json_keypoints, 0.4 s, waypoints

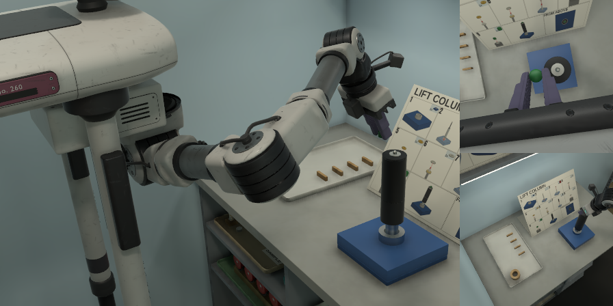R 684 -157 292, 44 0 -90, -1 -100 0, 19. Base. Camera -106 -1036 819, 40 81 -43, 87 -48 -8
{"arm": {"points": [631.7, -156.5, 399.8, 684.7, -137.2, 292.1, 684.2, -176.0, 291.9]}, "base": [0.0, 0.0, 0.000]}

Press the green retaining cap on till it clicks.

{"arm": {"points": [616.0, -190.1, 389.1, 669.7, -177.1, 281.6, 668.2, -206.8, 281.4]}}
